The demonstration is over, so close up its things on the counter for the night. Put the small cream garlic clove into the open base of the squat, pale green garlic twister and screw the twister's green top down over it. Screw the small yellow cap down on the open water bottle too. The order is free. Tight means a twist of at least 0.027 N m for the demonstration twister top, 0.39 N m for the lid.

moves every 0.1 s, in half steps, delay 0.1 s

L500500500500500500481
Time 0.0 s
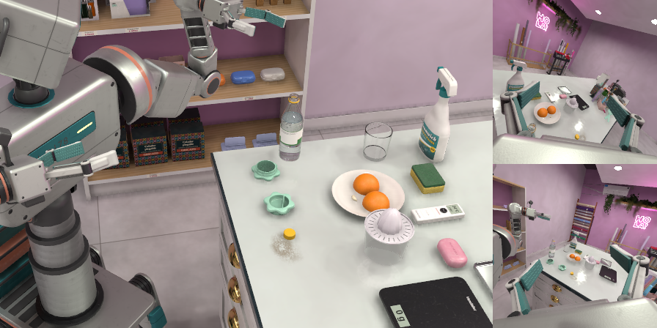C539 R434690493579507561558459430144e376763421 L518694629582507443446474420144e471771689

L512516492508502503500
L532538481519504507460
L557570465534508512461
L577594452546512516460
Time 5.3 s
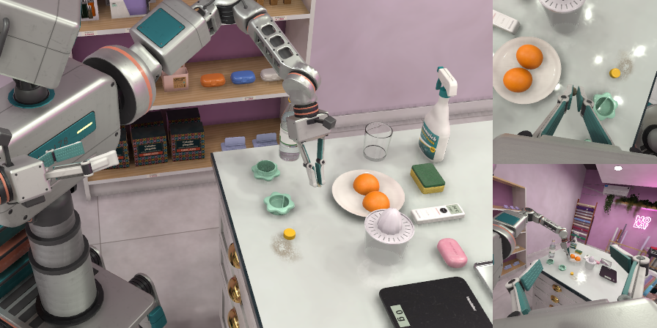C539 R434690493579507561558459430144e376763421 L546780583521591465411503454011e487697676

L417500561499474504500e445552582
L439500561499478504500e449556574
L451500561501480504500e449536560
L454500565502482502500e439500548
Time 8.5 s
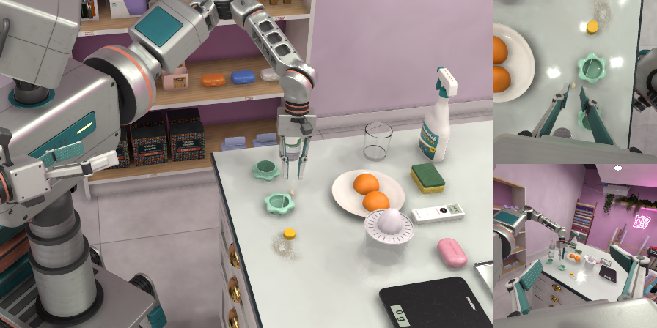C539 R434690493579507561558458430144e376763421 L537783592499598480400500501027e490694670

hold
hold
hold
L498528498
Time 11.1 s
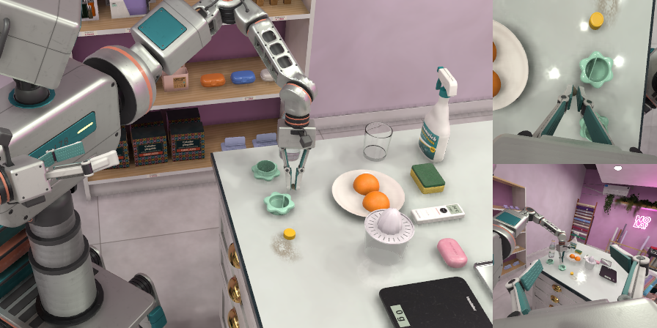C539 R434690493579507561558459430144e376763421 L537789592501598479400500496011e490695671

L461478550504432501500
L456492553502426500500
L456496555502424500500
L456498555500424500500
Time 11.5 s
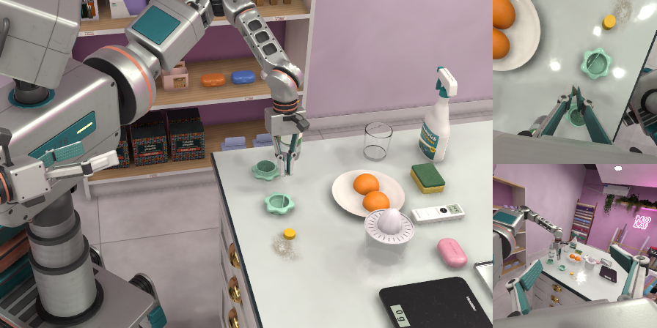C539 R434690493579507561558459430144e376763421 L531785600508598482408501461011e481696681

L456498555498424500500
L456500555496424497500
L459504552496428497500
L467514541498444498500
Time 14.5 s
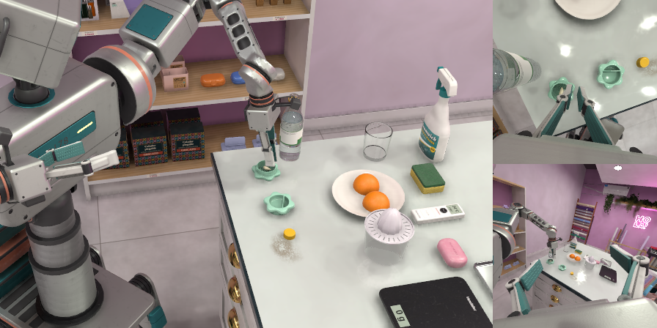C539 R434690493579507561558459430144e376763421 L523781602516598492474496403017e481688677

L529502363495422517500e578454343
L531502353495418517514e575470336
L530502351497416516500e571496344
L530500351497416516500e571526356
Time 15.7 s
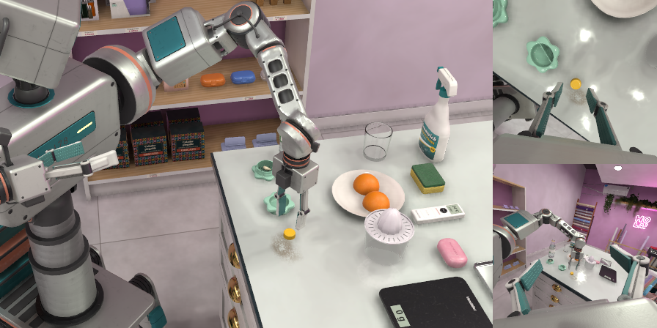C539 R434690493579507561558459430144e376763421 L533784551500600501569500428056e504691624

hold
hold
hold
hold
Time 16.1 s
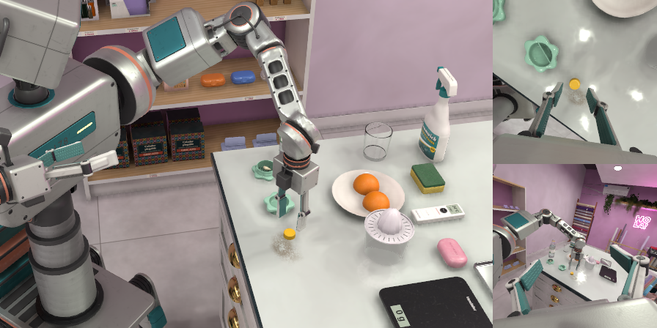C539 R434690493579507561558459430144e376763421 L534785551500600500569500428056e504691624

L500520500
L500540500
L498554500500500502500
L500554500
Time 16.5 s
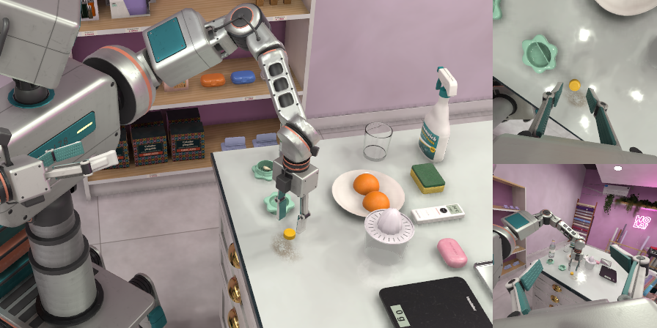C539 R434690493579507561558459430144e376763421 L533789551500600500569500428056e505693624

L500544500
L500536500
L500524500
hold
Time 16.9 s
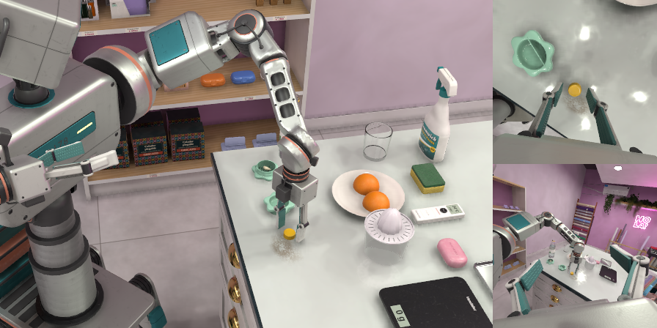C539 R434690493579507561558459430144e376763421 L533796551499600500569500428056e507696623

hold
L500500500500500500460
L500500500500500500460
L500500500500500500460
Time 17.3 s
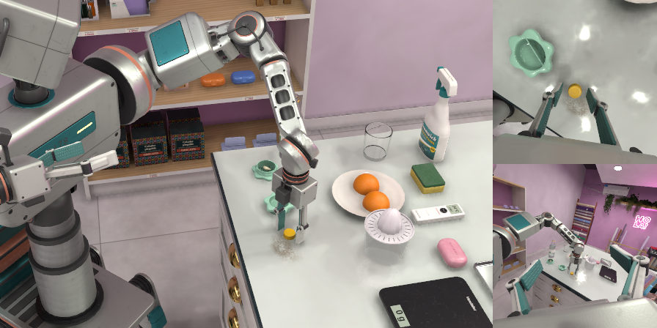C539 R434690493579507561558459430144e376763421 L533796551499600500569500428043e507696623

L500500500500500500472
hold
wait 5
L500466500
L502432502500498500500e487472514
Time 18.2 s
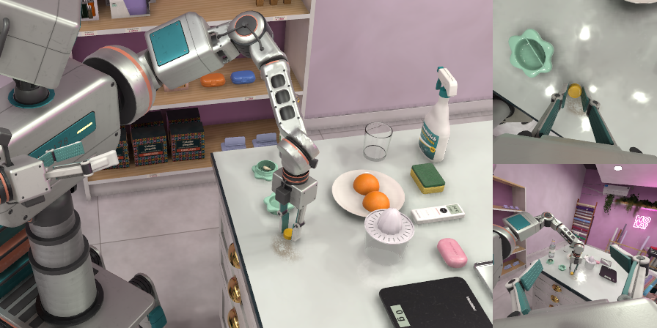C539 R434690493579507561558459430144e376763421 L533796551499600500569500428031e507696623

L501394516500490500500
L502380537500476500500
L502384571500454500500
L505396602502434500500
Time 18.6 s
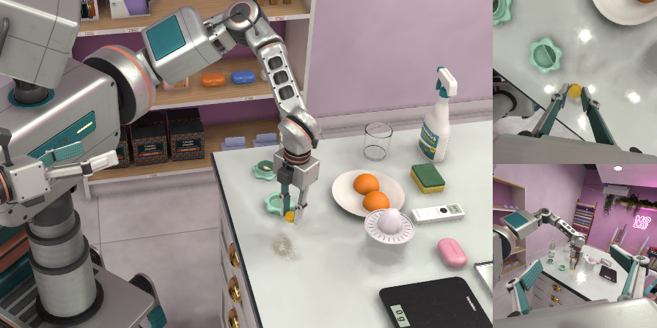C539 R434690493579507561558459430144e376763421 L534778555500600499577499436031e502687630

L505410627502422500500e456466614
L505416637502416502500
L505420639502412502500
L505420639502410502500
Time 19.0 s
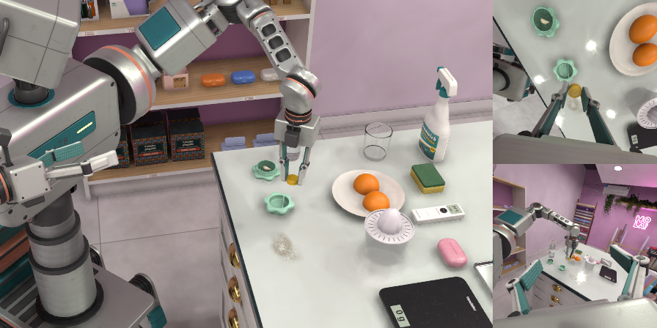C539 R434690493579507561558459430144e376763421 L535764576500600499597500475031e495683649

L505418639504410501500
L505418639504412501500
L506420641504412501500e441498587
L506420641504412503500
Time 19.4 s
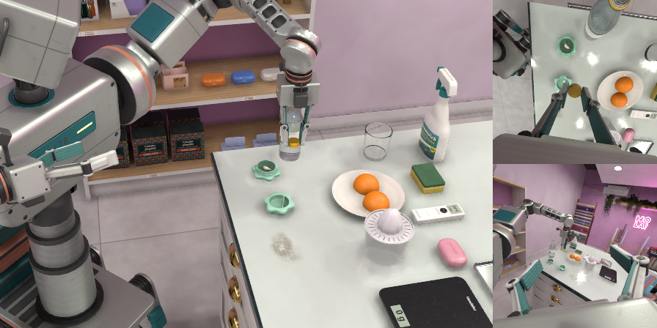C539 R434690493579507561558459430144e376763421 L536751598500600499597500524031e484681666

L508420641502410502500
L509420639504410503500
L506424633504414501500
L505432625504420501500
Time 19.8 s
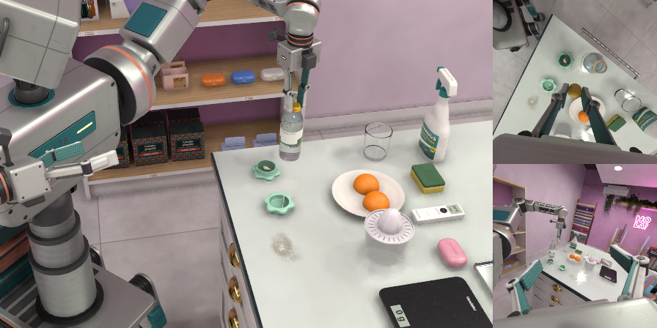C539 R434690493579507561558459430144e376763421 L537738620500600498574501567031e475681677

L504458596504440501500
L503484565504460501500
L502502535504478501500
hold
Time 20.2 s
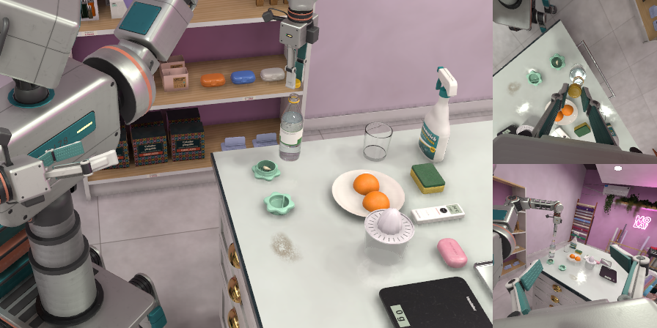C539 R434690493579507561558459430144e376763421 L537733633500600500553500585031e470681681

L501504506
L500502502500498500500
hold
L502500500
hold
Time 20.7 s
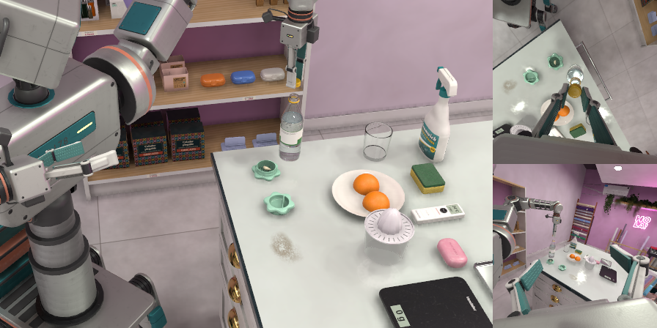C539 R434690493579507561558459430144e376763421 L537734633500600500551500586031e470681682

hold
L500516500
L502532500
L502546502
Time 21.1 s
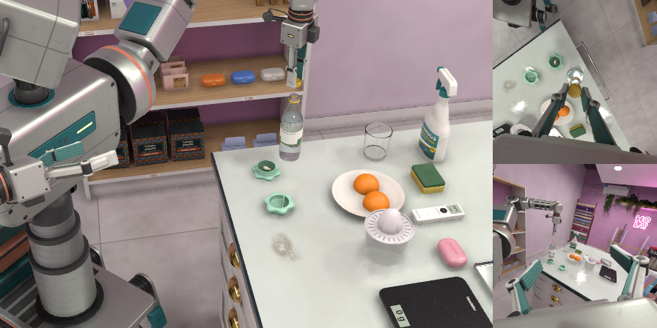C539 R433690493579507561558459430144e376763421 L537735633500600500551500586031e470682682

L504550503e511536520
L502544500
L502536500
L502528500
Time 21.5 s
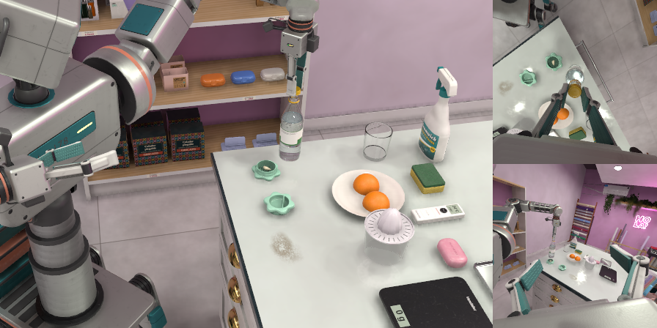C539 R434690493579507561558459430144e376763421 L538742634500600500551500586031e472687685

L500522500500502500500
L500520500500516500500
L502522502500532500500
L502522502500546500500
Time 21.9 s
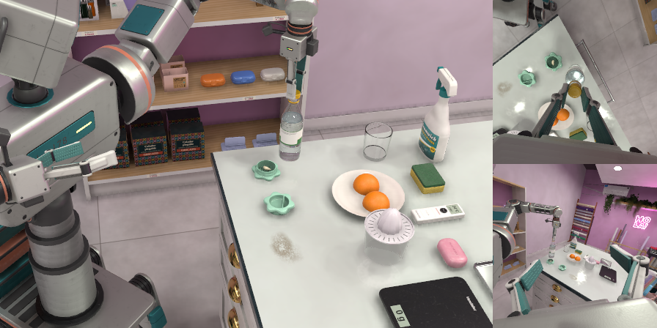C539 R433690493579507561558458430144e376763421 L538743633500600500555500584031e472688685

L502522502500556500500
L499520504502580500500
L501518504502608498500
L502516502500630500500e498502502
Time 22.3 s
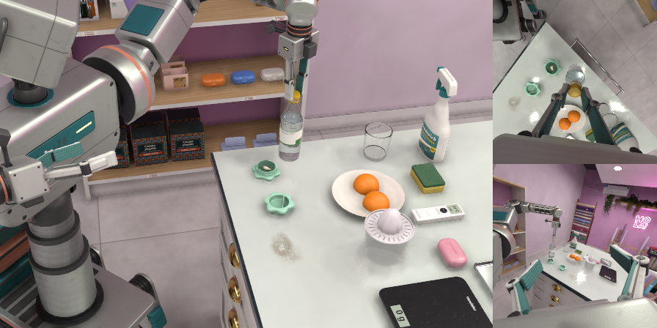C539 R433690493579507561558459430144e376763421 L538744633500600499579500561031e471687685

L502516502502642500500
L504516503502646500500
L502516502502646500500
L502516502502646500500
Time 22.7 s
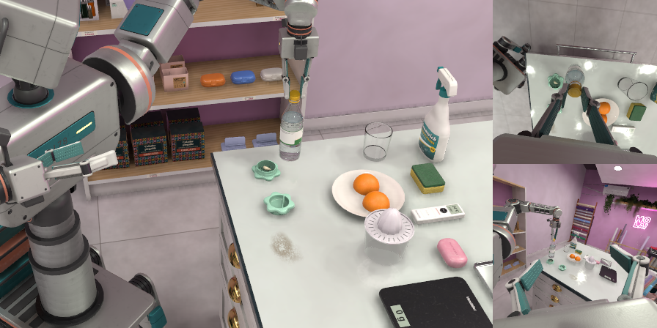C539 R433690493579507561558459430144e376763421 L538744634500600499599499489031e471686684

L502516502502646500500e500500500
L502516502502646500500e502502500
L502516500502646500500
L502516502500646500500
